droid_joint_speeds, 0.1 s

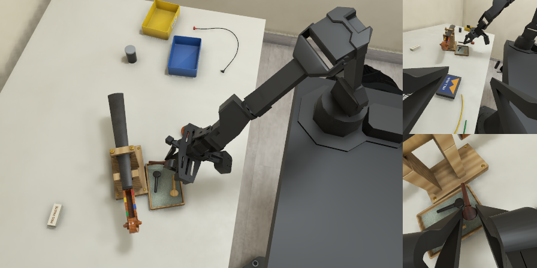R joints 40 22 110 135 -25 71, 473 -205 45, 55 8 -83, 11 -99 -2, 20. L joints 34 -9 147 120 39 31, 298 172 163, 31 -87 -38, -95 -29 -10, 66. Camera 311 173 949, 10 -47 -88, -97 -25 3

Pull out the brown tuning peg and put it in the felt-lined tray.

[0.00, 0.04, 0.03, -0.09, 0.02, 0.14, 0.84, 0.00, 0.00, 0.00, 0.00, 0.00, 0.00, 0.00]
